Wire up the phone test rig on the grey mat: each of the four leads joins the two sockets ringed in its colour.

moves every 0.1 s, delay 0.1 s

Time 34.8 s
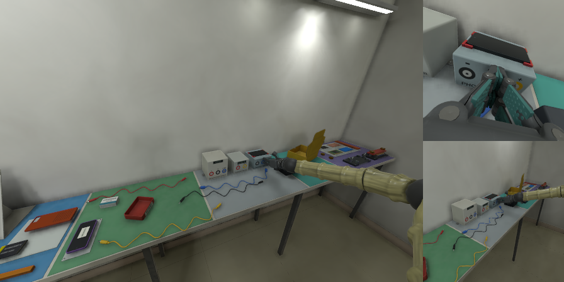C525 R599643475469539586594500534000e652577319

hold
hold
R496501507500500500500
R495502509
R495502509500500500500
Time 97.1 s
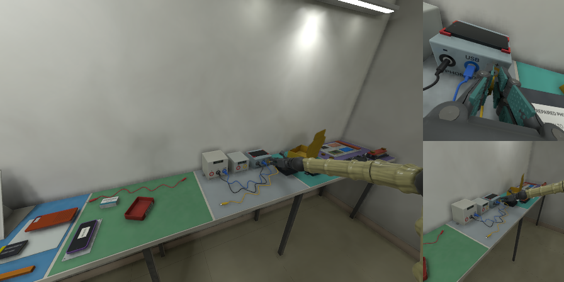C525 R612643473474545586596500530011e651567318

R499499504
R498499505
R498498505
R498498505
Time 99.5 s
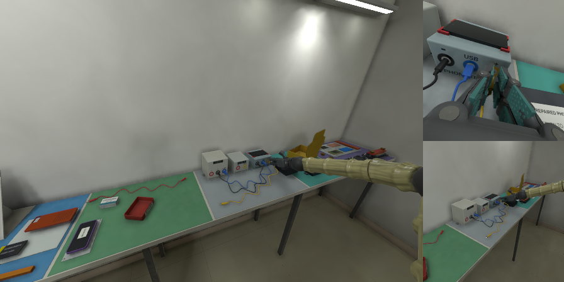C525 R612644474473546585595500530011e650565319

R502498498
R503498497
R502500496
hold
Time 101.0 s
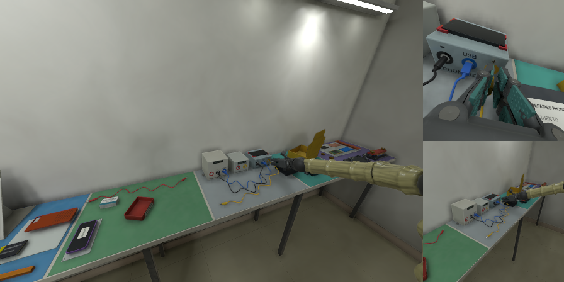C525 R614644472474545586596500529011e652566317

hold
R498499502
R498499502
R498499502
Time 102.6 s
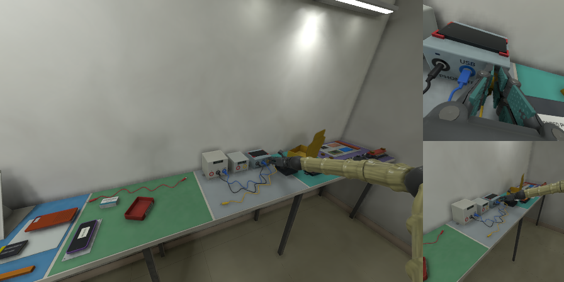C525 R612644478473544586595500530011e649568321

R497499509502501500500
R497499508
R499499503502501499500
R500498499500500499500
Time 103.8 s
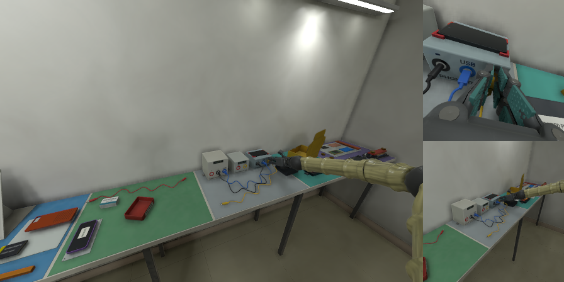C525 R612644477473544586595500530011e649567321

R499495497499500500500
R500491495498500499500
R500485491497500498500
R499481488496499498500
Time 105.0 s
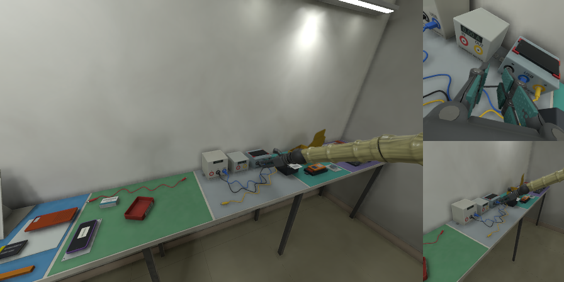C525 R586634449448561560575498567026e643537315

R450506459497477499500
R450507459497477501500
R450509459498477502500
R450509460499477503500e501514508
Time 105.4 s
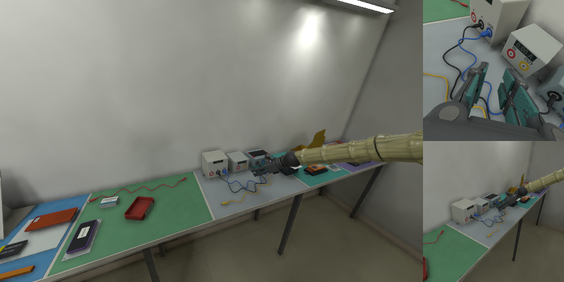C525 R565636432432563539549500587030e642535315

R451511459499477504500e502519510
R451512459500476506500
R451513459500477507500
R452513460501477508500
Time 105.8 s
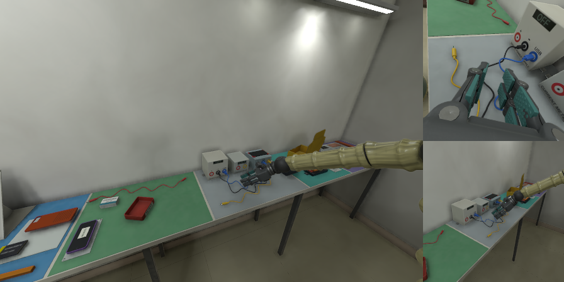C525 R542642413418557511514502599030e642544321

R455512462501478508500
R459512465500481507500
R465510471500484506500
R472507477500487505500
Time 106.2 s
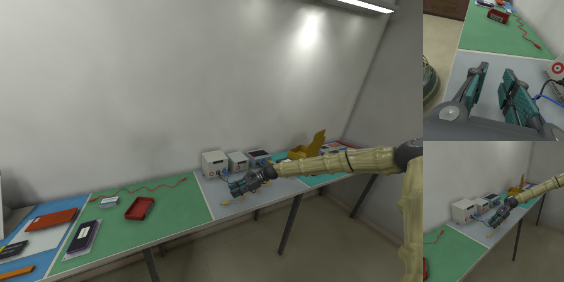C525 R526646400413549490489501599030e639550327

R481505483500491504500e494513510
R488503489500495503500
R494501494500497502500
R497500498
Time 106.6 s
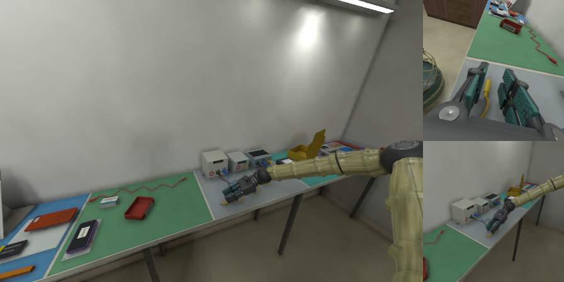C525 R519648394413545480477500597030e636554332

hold
hold
R500502498501500500496
R499505497501500500491
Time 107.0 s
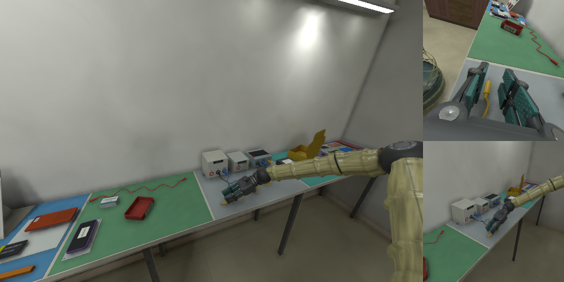C525 R518648394413544479477500597030e635555332

R499509497
R499511498
R500510499
R500508500
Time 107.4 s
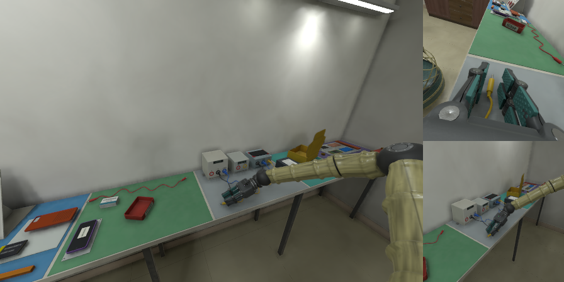C525 R518652393413544479477499597022e635556333

hold
hold
R499501499500500499478
hold
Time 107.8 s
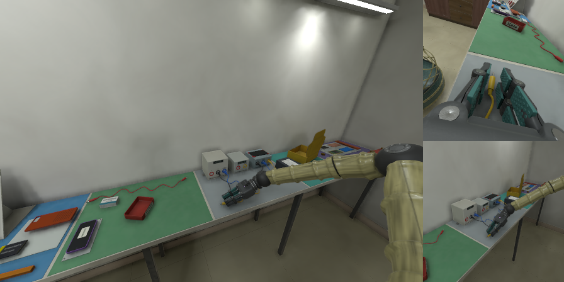C525 R518654393413545479477500597011e635557334

hold
R499501501
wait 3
R499496500
R500491501500501500500
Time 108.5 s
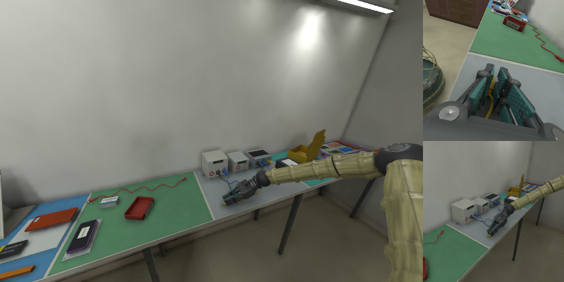C525 R518654393413545479476500597011e635557334

R503483504500503499500
R507478507500506498500
R514478514500512495500
R520482521499518493500
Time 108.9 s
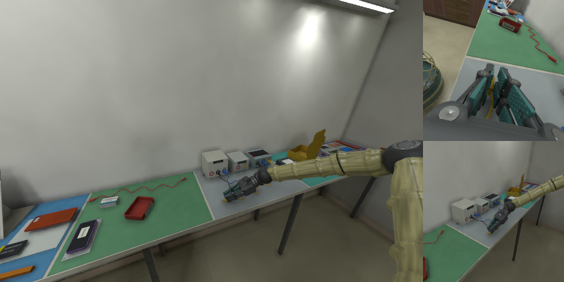C525 R520647394413546483481500598011e637553330

R525486526499522492500
R527488529499524491500e507474480
R528490530499525491500e503473483
R529492530500526493500e498472486
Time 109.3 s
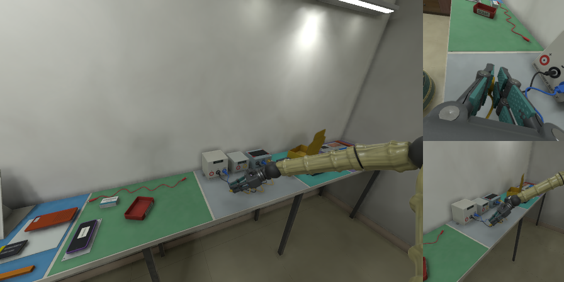C525 R530641405417556509512503599011e641543322

R530494530501527495500e499478487
R530496531502527497500
R530499531503527499500
R530502531504527501500
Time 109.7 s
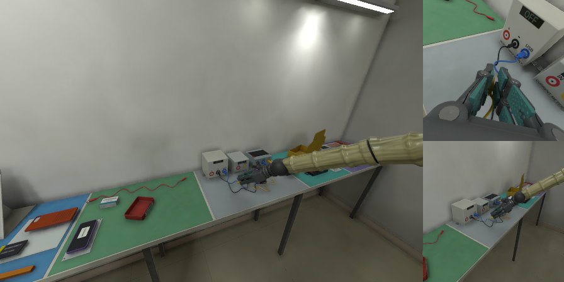C525 R544639418431561538549500587011e641534316

R529504530506526504500
R529505529507525505500
R528507527507524505500
R524506524507522505500
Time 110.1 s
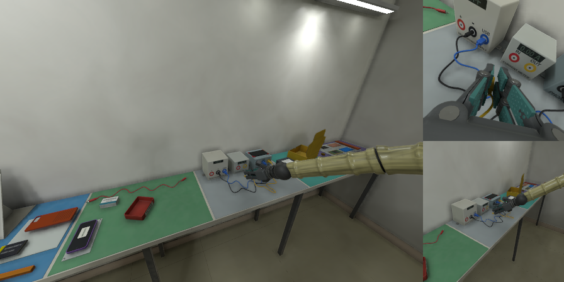C525 R556640431449555566578498563011e648543313

R520504519506518505500
R516503514505514504500
R511502509503509502500
R506501506502505501500
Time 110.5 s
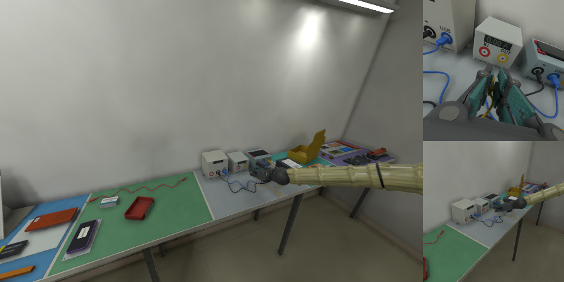C525 R566642440466547582592499539011e654559312

R502500503
R500500500500501500500
hold
hold
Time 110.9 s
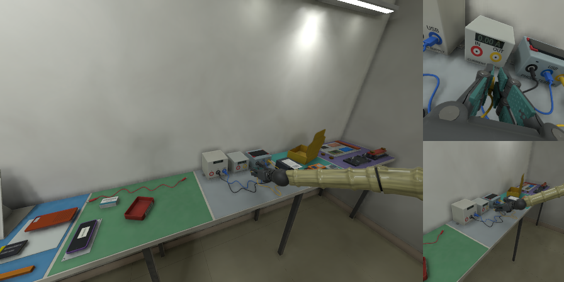C525 R568643441469545584594500535011e654562312

hold
hold
R499500500
hold
R499500500
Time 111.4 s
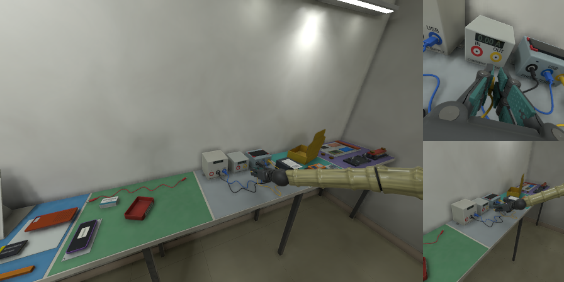C525 R567643441469545584594500535011e654561312

hold
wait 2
R498499504
R496500508
R493501515500501500500
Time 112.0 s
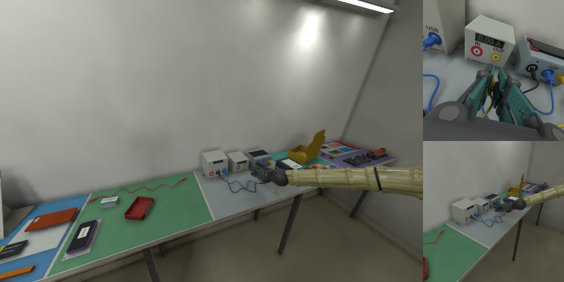C525 R567643442469545584594500535011e654561313

R491500520
R491500520500501500500e484496519
R492499518501501500500e486496516
R495500513e490499512
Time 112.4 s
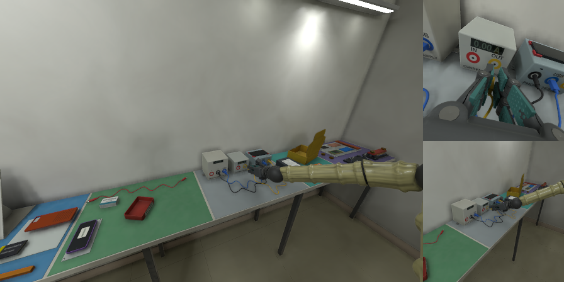C525 R564643450470545584594500533011e648560319

R496500510e493499508
R497499507e495500506
R497499505e496501505
R497499504
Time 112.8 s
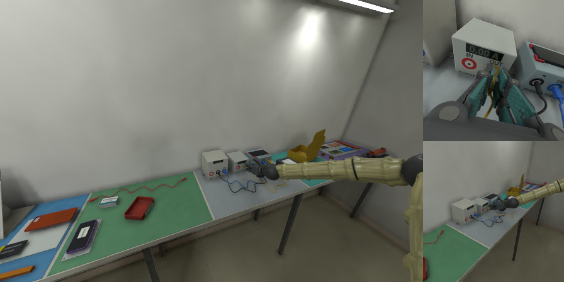C525 R563644455471545585594500533011e645560324

R497499504
R498499503
R499499502
R499499501
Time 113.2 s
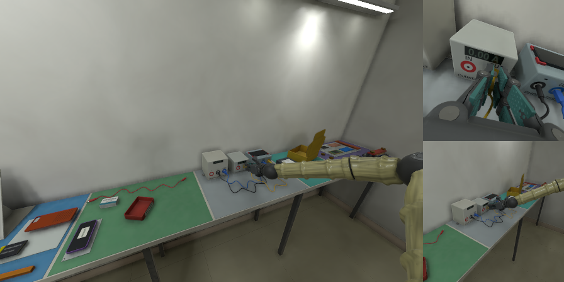C525 R562644457471545585594500533011e644560325

hold
hold
R498499504
R496499507
R496500509
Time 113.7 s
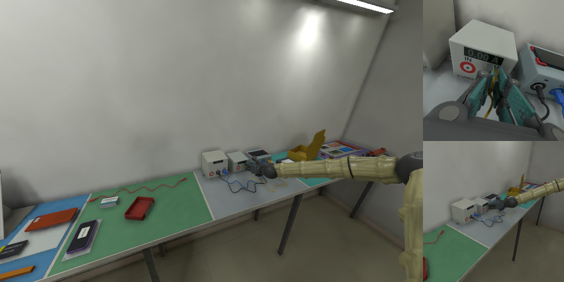C525 R561644458471545585594500533011e643559326

R496500508501500501500
R496500510503500501500
R496501510503500501500
R496500509
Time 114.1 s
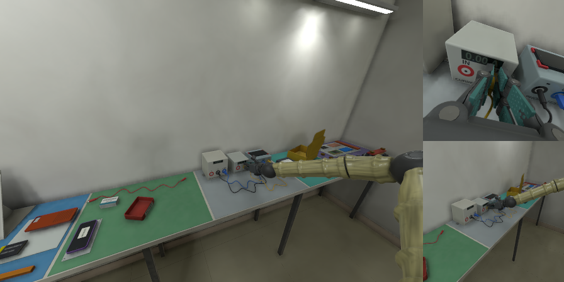C525 R561644460471544585594500533011e642560328

R497500508
R498499503501500500500
R499499498500501499500
R500499497499501499500
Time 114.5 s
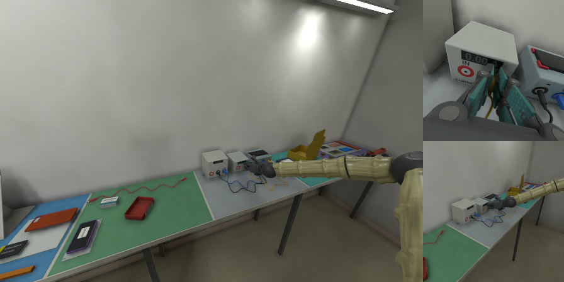C525 R561644460470544585594500533011e642561327

hold
hold
R499499499500499500513
R499499498
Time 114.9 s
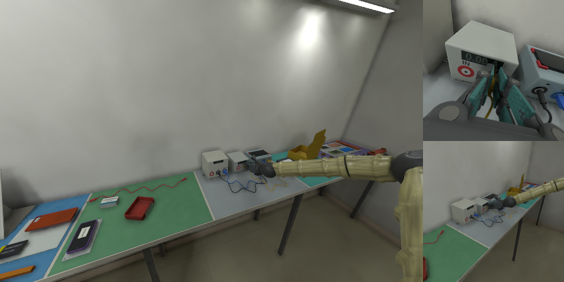C525 R561644460471545585595500532011e642559327

R500497496499500500500
R501494493498500499500
R502488488497501499500
R501482482496502499503
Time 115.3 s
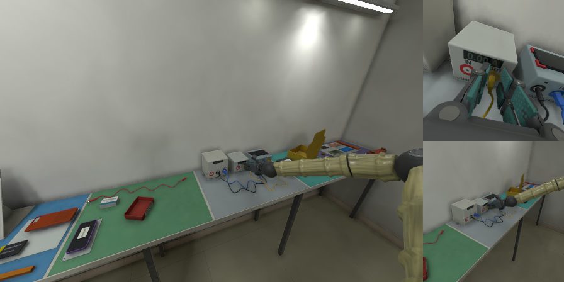C525 R561642457471546584594500533024e642557326

R491475478495505499500
R479469476495509499500
R468466475494513499500e467443504
R462464475494516499500e457441507
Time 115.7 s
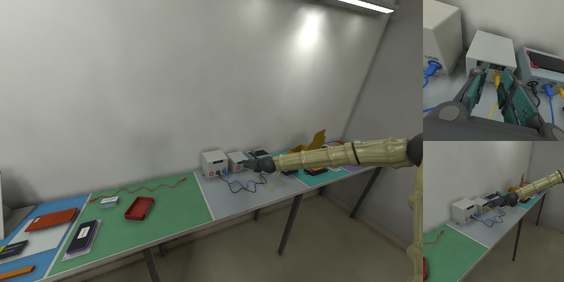C525 R556631448479552583597501523027e639542323

R458463475494517499500e451443508
R456464475494517500503e446446508
R454466477494517500500
R451470479495518500500
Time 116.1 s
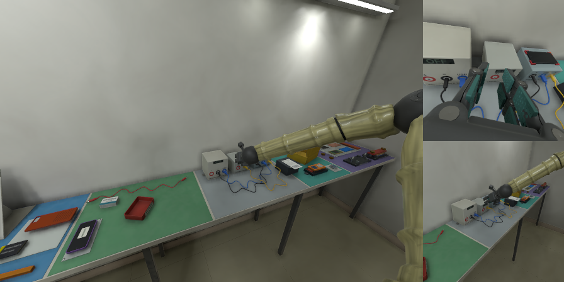C525 R539616438499559581600502499030e620519326

R446477481496518499500
R442485484498517499500
R440496489499516499500
R439506494500514499500
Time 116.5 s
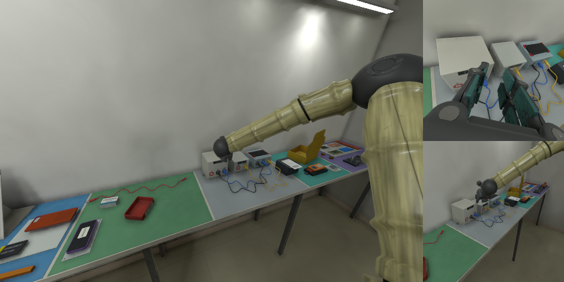C525 R516607431520562576597501474030e593504332

R441515499502512498500
R444522502503510498500
R447528505504509498500e427520522
R450532507505508498500
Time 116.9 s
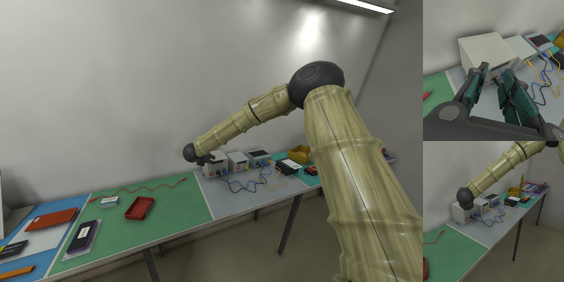C525 R492614431535560572590499457030e561506344

R451535508505506498500
R453536510505505498500
R454536510505505498500
R455536510505505498500
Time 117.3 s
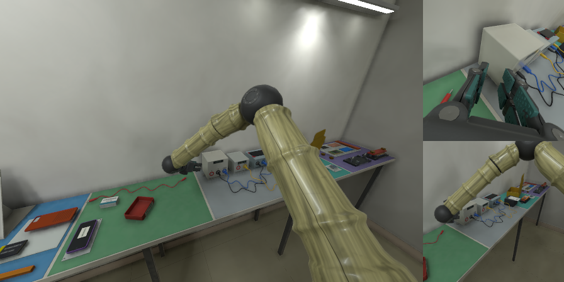C525 R471630436544553572585499448030e532520352

R458533509505505498500
R463529508504504498500
R471523507503503498500
R478518505503502499500
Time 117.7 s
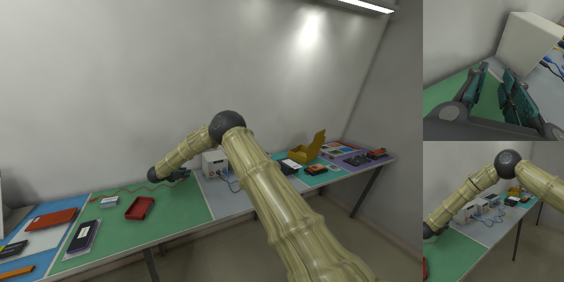C525 R454643439552547571581499442030e509538356

R485511504502501499500
R491506502
R497503501501500500500
hold
